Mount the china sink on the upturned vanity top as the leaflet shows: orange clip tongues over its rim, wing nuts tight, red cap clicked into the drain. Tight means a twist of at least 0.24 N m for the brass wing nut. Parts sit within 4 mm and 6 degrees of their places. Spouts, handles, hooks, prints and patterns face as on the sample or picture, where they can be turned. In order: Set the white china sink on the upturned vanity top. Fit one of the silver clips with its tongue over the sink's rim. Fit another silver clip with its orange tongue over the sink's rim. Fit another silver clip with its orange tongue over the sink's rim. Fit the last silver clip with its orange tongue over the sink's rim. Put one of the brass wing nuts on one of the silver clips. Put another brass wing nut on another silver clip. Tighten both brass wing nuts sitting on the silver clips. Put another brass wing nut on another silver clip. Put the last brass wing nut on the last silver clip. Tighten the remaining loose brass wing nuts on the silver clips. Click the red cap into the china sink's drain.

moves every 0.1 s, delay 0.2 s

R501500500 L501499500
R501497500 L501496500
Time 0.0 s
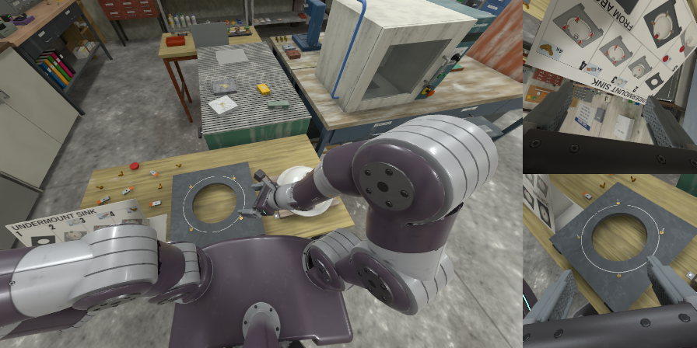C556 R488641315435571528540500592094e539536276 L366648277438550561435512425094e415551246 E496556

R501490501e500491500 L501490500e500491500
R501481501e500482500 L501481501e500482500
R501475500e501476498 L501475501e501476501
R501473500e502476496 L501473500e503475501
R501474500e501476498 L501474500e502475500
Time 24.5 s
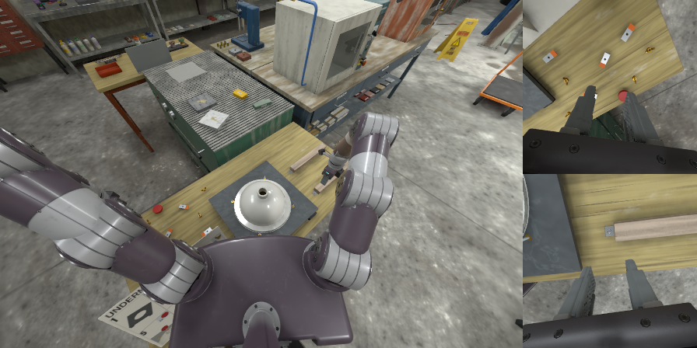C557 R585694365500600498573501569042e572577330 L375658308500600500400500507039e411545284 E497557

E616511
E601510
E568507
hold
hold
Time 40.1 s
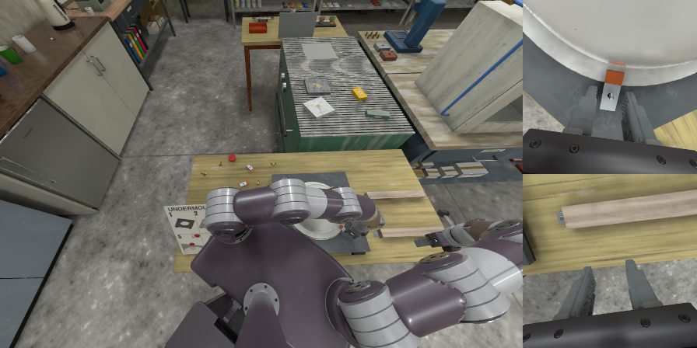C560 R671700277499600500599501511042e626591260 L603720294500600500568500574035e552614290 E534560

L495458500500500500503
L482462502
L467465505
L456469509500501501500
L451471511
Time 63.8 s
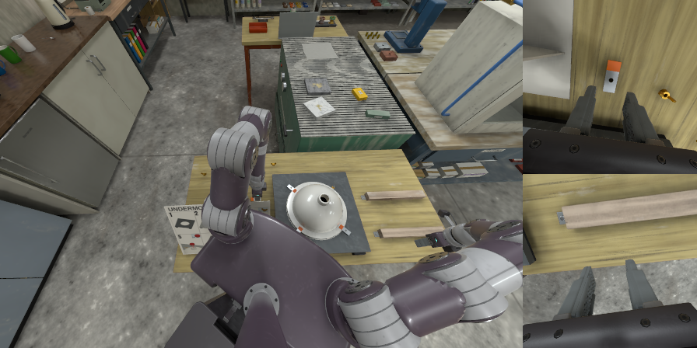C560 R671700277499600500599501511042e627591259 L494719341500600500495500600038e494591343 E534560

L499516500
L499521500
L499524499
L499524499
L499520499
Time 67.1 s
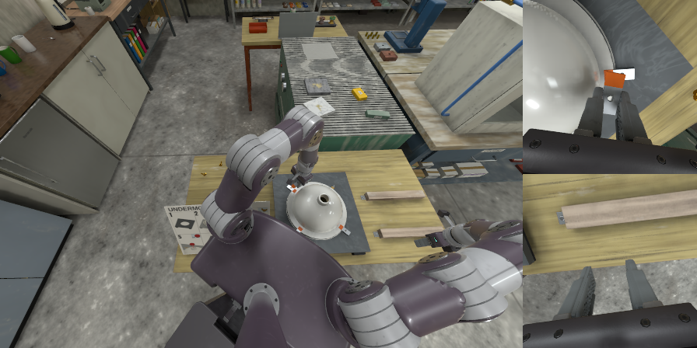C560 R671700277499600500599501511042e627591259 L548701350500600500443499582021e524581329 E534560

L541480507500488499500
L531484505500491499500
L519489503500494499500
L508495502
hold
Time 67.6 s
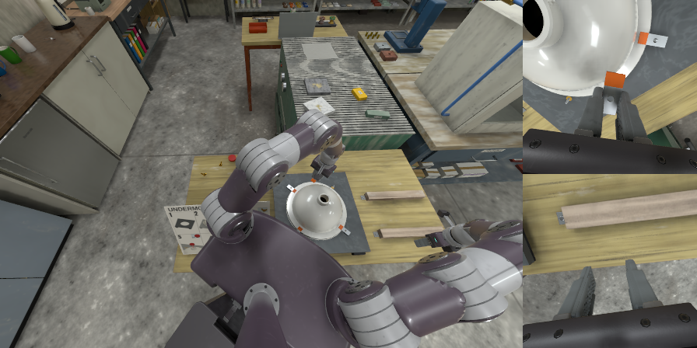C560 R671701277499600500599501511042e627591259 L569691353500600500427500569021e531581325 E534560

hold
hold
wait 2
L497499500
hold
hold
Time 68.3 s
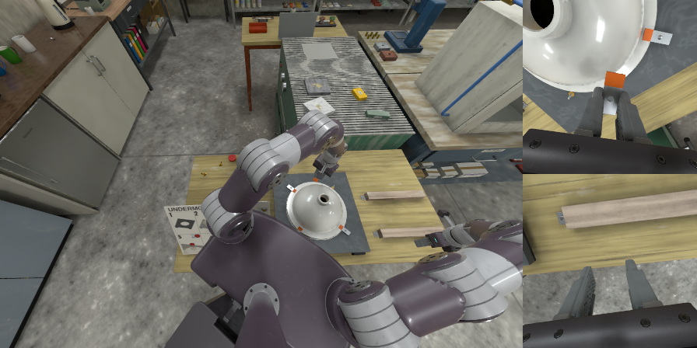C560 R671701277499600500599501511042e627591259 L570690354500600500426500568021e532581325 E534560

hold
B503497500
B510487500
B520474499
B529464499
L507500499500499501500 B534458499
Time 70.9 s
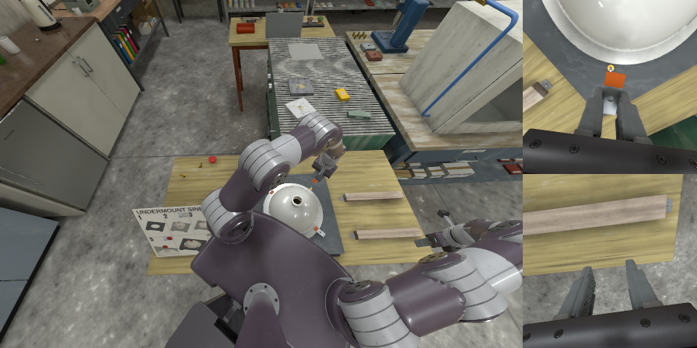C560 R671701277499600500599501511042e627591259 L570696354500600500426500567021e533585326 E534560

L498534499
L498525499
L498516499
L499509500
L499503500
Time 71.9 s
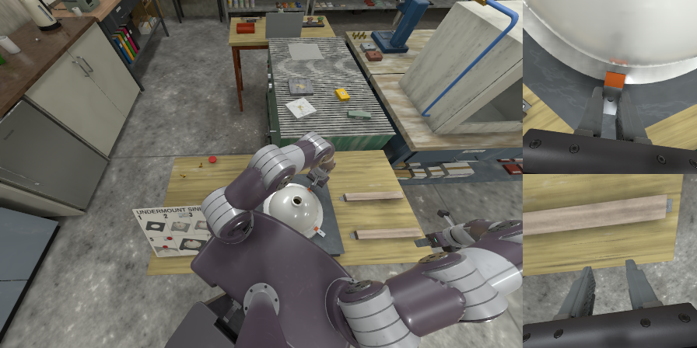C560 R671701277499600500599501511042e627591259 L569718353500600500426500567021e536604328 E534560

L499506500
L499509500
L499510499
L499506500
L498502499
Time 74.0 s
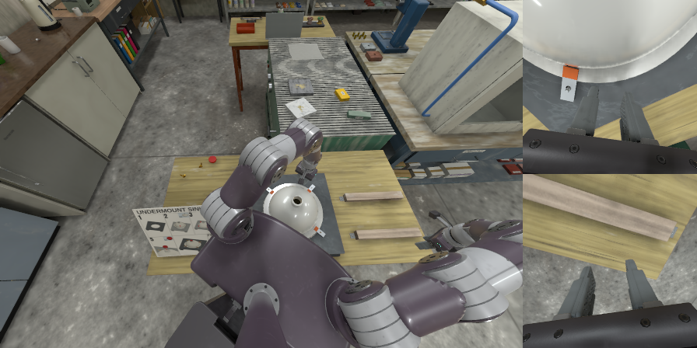C560 R671700277500600500585501552042e627591259 L552713361501600500420501560031e528596334 E534560

R499499499501482500500 L444500507500493501500
R499499499500482500500 L443500505500493501500
R499498500500482500500 L443501503500493500500
R498498500500482500500 L444502501500493500500
R498499500500482500500 L444503499500493501500
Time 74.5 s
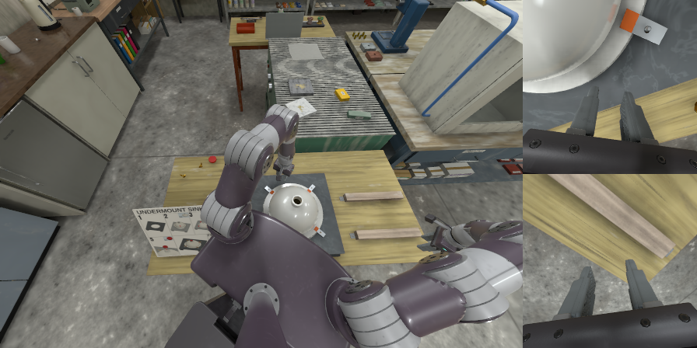C560 R671701277499600500564501577042e627591259 L524713365501600500414501550031e513591343 E534560

R498499499500482499500 L444503498500493501500
R499499499500482499500 L443504496500493501500
R499498500500482500500 L443504496500493501500
R499498500500482500500 L444505497501493501500
R499499500500482500500 L444507498500493500500
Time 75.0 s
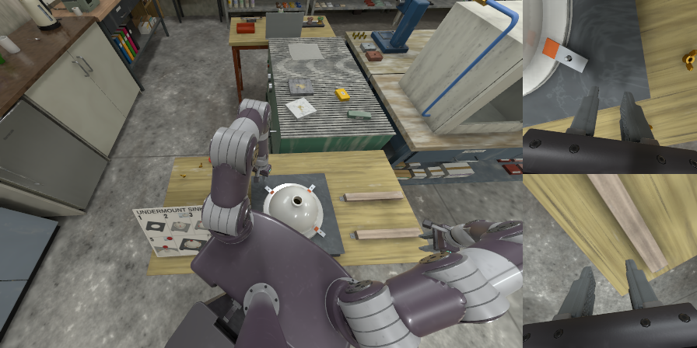C560 R671701277499600500539500592042e627591259 L499714365501600499408501540031e494589348 E534560

R499499499500485500500 L445508499500493500500
L447508500500493501500
L456508499500494501500
L470506501
L483504501501498500500
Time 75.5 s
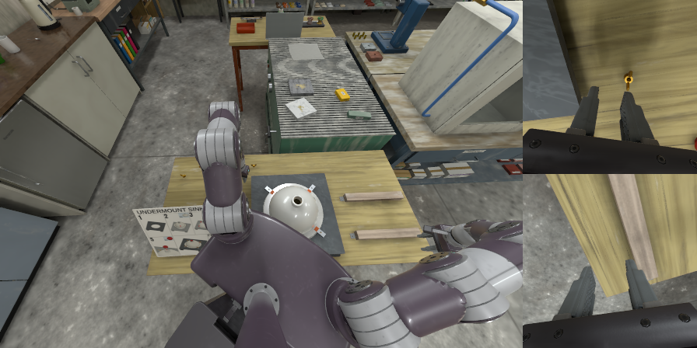C560 R671700277499600500513500599042e628592259 L469718364501600499404501527031e472592350 E534560

L492501500
hold
L499499499500500501500
hold
hold
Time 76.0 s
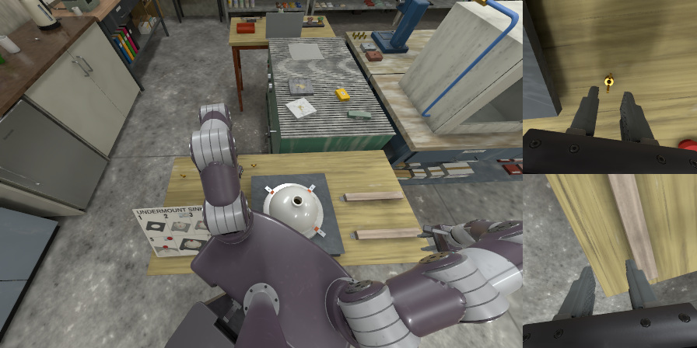C560 R671700277499600500513500599042e627592259 L463720365501600500403501525031e465594350 E534560

hold
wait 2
L501499499
hold
hold
L499500499
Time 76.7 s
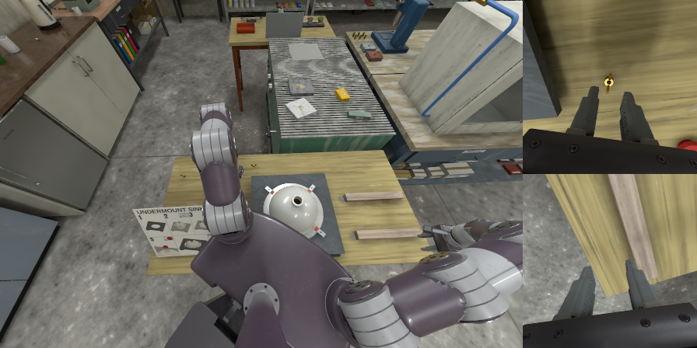C560 R671700277499600500513500599042e627592259 L463720365500600500403500525031e465594350 E534560

hold
hold
L500503499
L500508499
L500515499
L499521500
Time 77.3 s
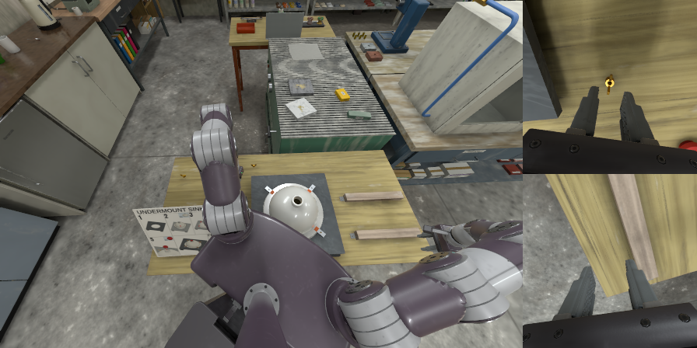C560 R671700277499600500513500599042e627592259 L463721364500600500403500525031e466594350 E534560

L499524499
L499524499
L500520499
L500514500
L500506500
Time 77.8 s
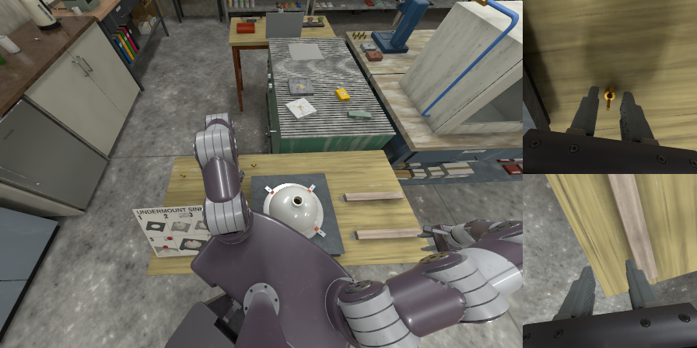C560 R671700277499600500513500599042e627592259 L463732364500600500403500525031e465605352 E534560

hold
L499499499
hold
L499500499500499500469
hold
L500499500
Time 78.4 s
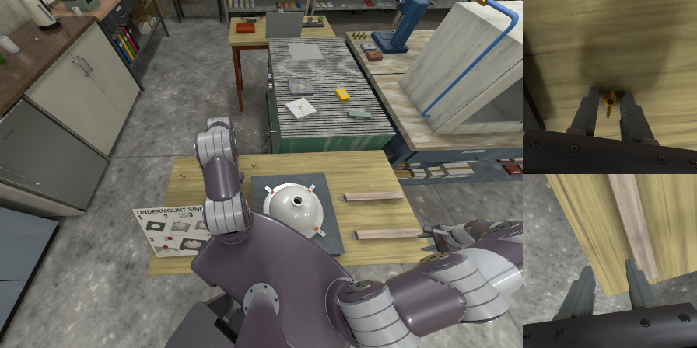C560 R671700277499600500513500599042e627592259 L463735364500600500403500525031e465609352 E534560

hold
hold
hold
L499492499
L501484499
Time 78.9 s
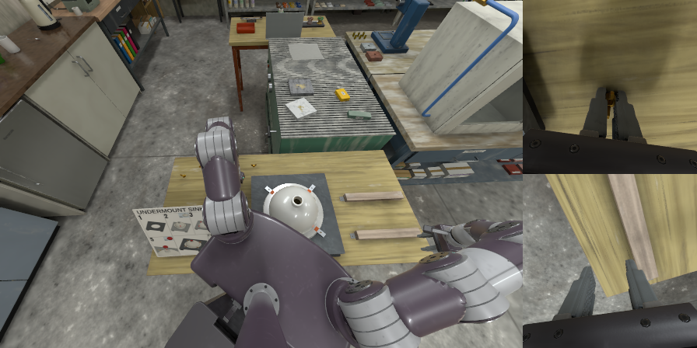C560 R671700277499600500513500599042e627592259 L464735364500600500403500524013e465609352 E534560

L508475501500502500500
L518470502500505500500
L532469503500508499500
L544473504500510499500
L551477504499511500500
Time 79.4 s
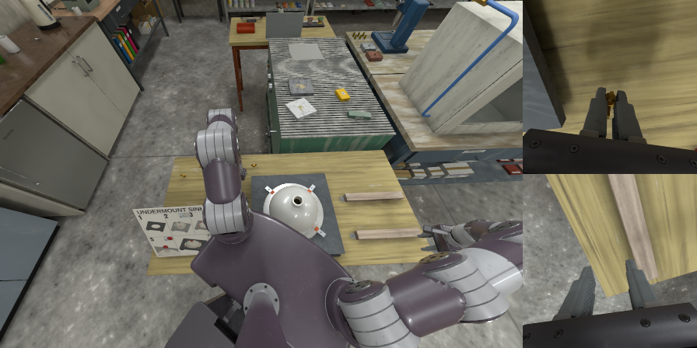C560 R671700277499600500513500599042e628592259 L469725365500600500404500528013e469600352 E534560

L553479503499512500500
L554481502500512499500
L554483500500511499500
L554485498500511499500
L555487497500511499500
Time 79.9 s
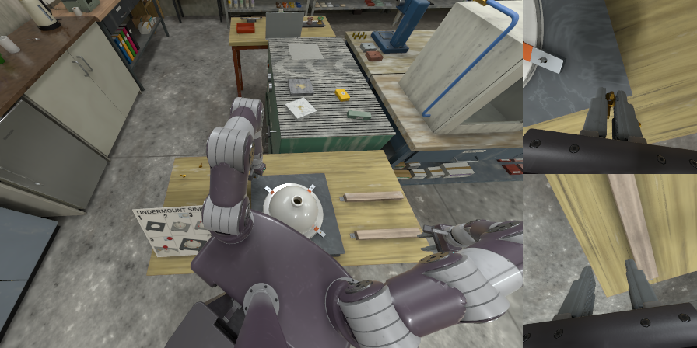C560 R671700277499600500513500599042e627592259 L495713367500600500412499547013e489589349 E534560

L556488495499512499500
L556489494499512499500
L555491491500511499500
L555493490500511499500
L555495488500512499500
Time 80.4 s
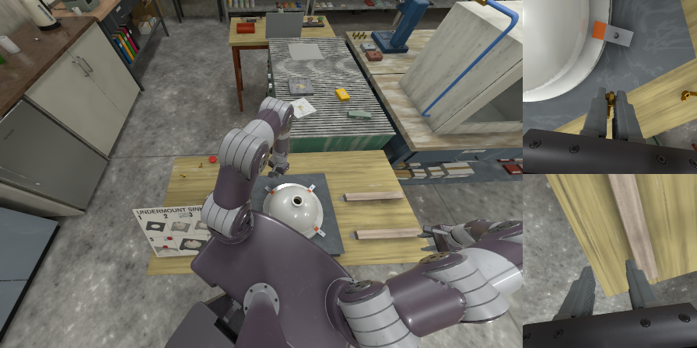C560 R671700277499600500513500599042e627591259 L523707365500600500423500564013e508585343 E534560

L555496487500512499500
L554498484499511499500
L554500483499511499500
L552505482500511499500
L547510482500511499500
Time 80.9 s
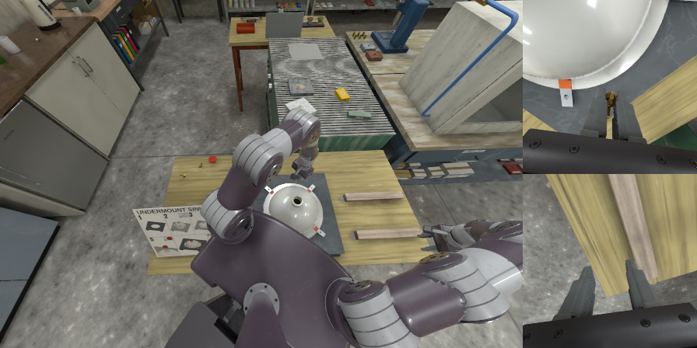C560 R671700277499600500513500599042e627591259 L551705359500600500437500578013e525587334 E534560

L532517486500508499500
L516522492
L505520497
L500514499
L499506500
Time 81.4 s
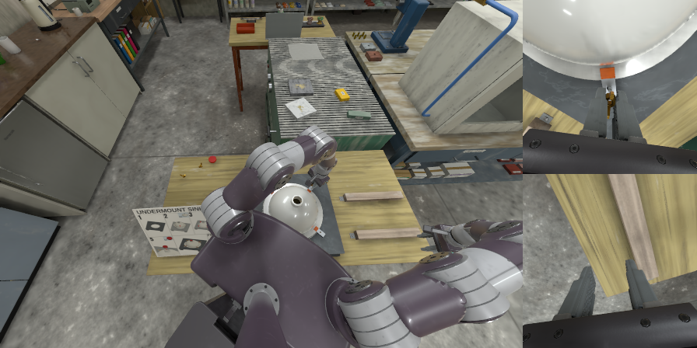C560 R671700277499600500513500599042e626591259 L568713352500600500447500585013e535597328 E534560

hold
hold
hold
hold
hold
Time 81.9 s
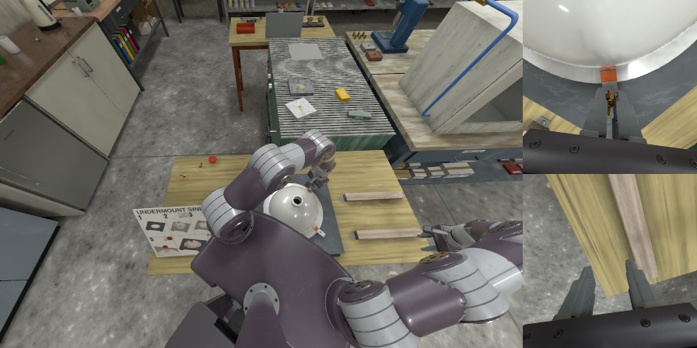C560 R671700277499600500513500599042e627591259 L569716352500600500448500585013e536601328 E534560

L498499500
hold
L498499500
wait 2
L498500500
L499502500500501500500
L499504500
L499505500
L499505500
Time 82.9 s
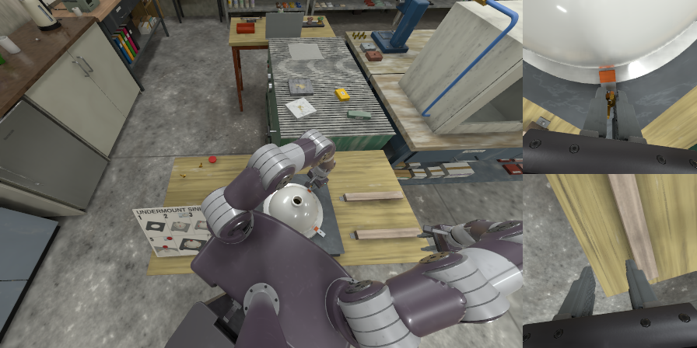C560 R671700277499600500513500599042e627591259 L569716352500600500448500585013e536601328 E534560

L498505500
L498503500
hold
hold
hold
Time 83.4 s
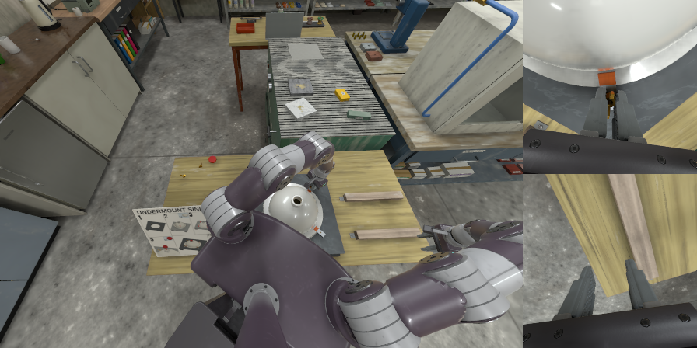C560 R671700277499600500513500599042e627591259 L569719352500600500448500586013e536604328 E534560

L499501500500500500514
hold
hold
hold
R498499499500495500500 L498495499
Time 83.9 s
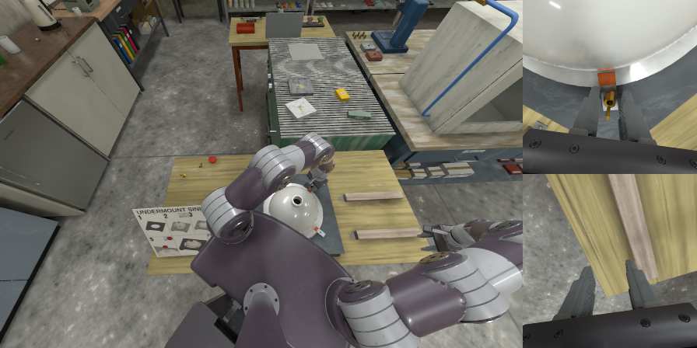C560 R671700277499600500513500599042e627591259 L569719353500600500448500586027e536604328 E534560

R498499500500488500500 L498488499
R499499500500482500500 L497483501500498500504
R499498500500480499500 L493480503500494500500
R498498499500480499500 L488484506500490500500
R498498500500480500500 L482492509500485500500
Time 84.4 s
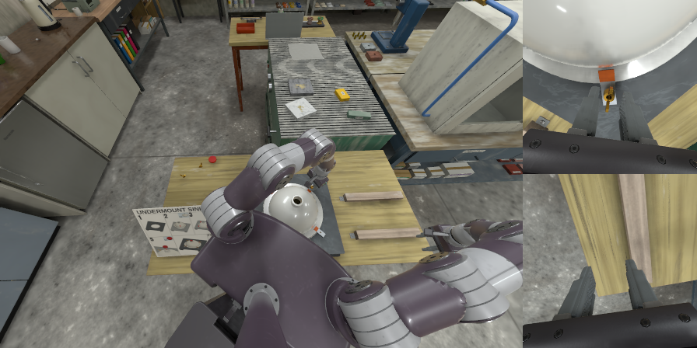C560 R671701277499600500495500600042e627592259 L568714353500600500447500584031e536600328 E534560

R498499500500479500500 L478500510499482500500
R499499500500479500500 L478501512500480500500
R499499500500480500500 L478501511500480500500
R499499499500480500500 L477502511500480500500
R498499499500480500500 L477502511500481500500
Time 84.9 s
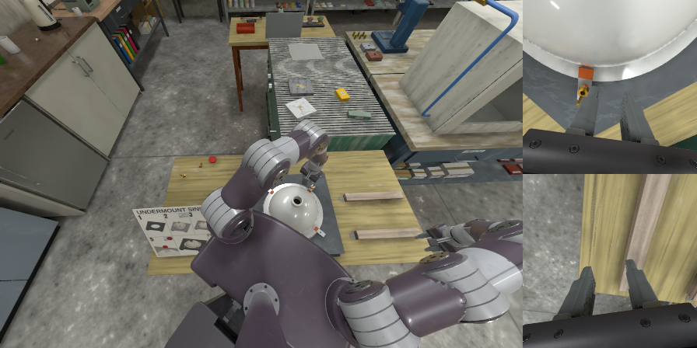C560 R671700277499600500459499591042e627592259 L559712358500600500424500565031e531596332 E534560

R498498499500480499500 L478501511500481500500
R499498500500480499500 L478501511500481500500
R499498500500480500500 L477502512500480500500
R498499500500480500500 L477502512500480500500
R499499500500480500500 L478502511500481500500
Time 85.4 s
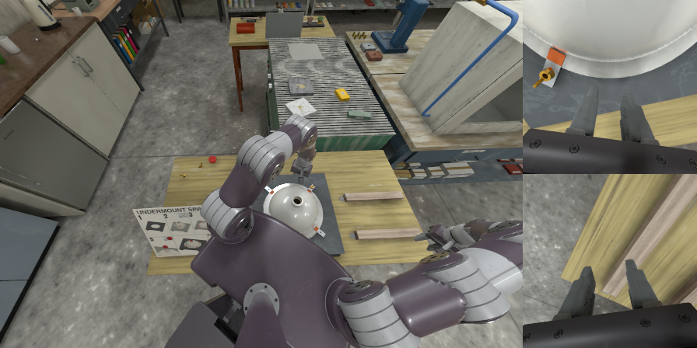C560 R671700277499600500429499570042e627591259 L548713364500600500406501535031e525595337 E534560

R499499500500480500500 L478501511500481500500
R499498499500480500500 L478501511500481501500
R498498499500480500500 L478501511500480501500
R498499500500480499500 L478502511501481500500
R498499500500480499500 L477502511501481500500
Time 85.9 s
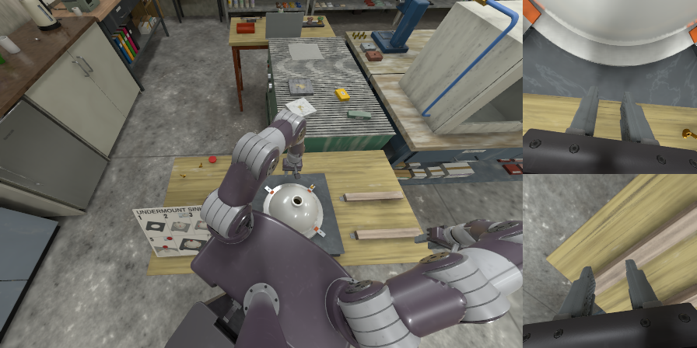C560 R671700277499600500408499540042e627592259 L537714370500600499400500500031e518595342 E534560

R498499500500480500500 L477502512500481500500
R499499499500480500500 L478502512500480500500
R499499499500480500500 L478502511500480500500
R499498499500480500500 L478501511500481500500
R498498500500480500500 L478501511500481500500
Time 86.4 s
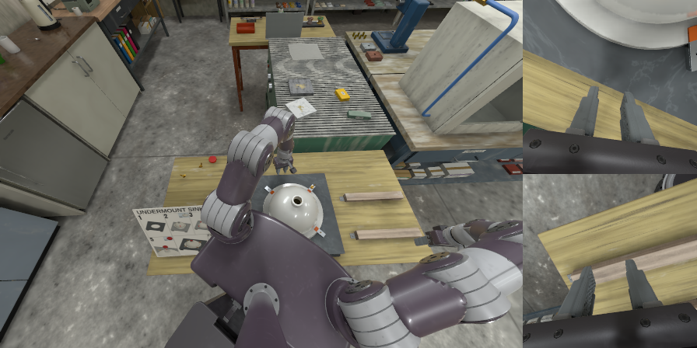C560 R671700277499600500400499504042e627592259 L526716376500600500406500465031e511596347 E534560

R498499500500480500500 L478501512501481500500
R498499500500480500500 L478502511501480500500
R499499499500480500500 L478502511500480501500
R499499499500480500500 L478501511500481501500
R499499499500480500500 L478501512500481500500
